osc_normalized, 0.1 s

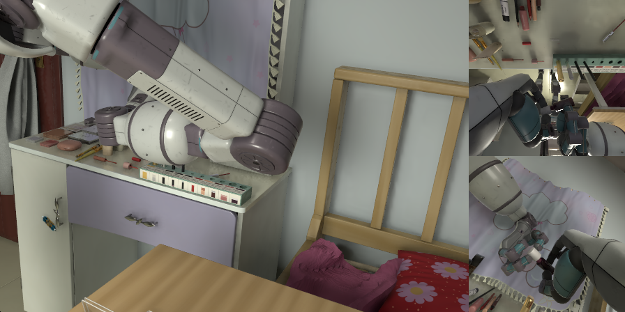R 628 -18 199, 84 13 -53, 53 4 85, 6, tips 25 38 134, 27 74 135, 9 56 80. L 586 32 215, -83 -55 -1, 16 -27 95, 5, tips 24 -39 133, 27 -74 135, 9 -55 79. Base. Camera -440 -879 551, 82 46 -33, 51 -86 8

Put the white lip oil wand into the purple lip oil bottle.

[0.000, 0.000, 0.000, 0.000, 0.000, 0.000, 1.00, 0.000, 0.000, 0.000, 0.000, 0.000, 0.000, 0.000, 0.000, 0.000, 0.000, 0.000, -0.006, 0.006, 0.003, -0.001, 1.00, 0.000, 0.000, 0.000, 0.000, 0.000, 0.000, 0.000, 0.000, 0.000, 0.000, 0.000, 0.000]
